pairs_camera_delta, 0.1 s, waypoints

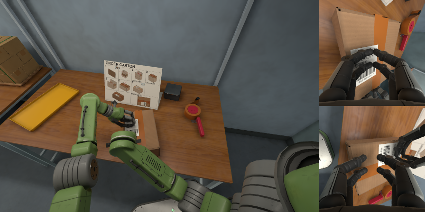R -140 181 695, -8 21 97, -14 -97 20, 23, tips 18 -20 147, 18 19 147, -18 20 147, -18 -19 147. L -160 93 788, 60 43 68, 78 -49 -38, 0, tips 18 10 145, 18 -4 145, -18 -4 144, -18 10 146. Base. Camera 799, 0 -64 -77

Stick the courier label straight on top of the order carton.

R: position x=+8 y=+13 z=-57 rotation rx=+5.0 ry=-0.3 rz=+0.9 grip=+1 thumb thumb_x=+0 thumb_y=+0 thumb_z=+0 index index_x=+0 index_y=+0 index_z=+0 middle middle_x=+0 middle_y=+0 middle_z=+0 ring ring_x=+0 ring_y=-1 ring_z=+0 | L: position x=+7 y=+14 z=-36 rotation rx=-0.1 ry=+0.7 rz=-0.1 grip=+1 thumb thumb_x=+0 thumb_y=-3 thumb_z=-2 index index_x=+0 index_y=+4 index_z=-3 middle middle_x=+0 middle_y=+3 middle_z=-3 ring ring_x=+0 ring_y=-6 ring_z=-4 | base forward=-1 left=+0 turn_left=+0.0
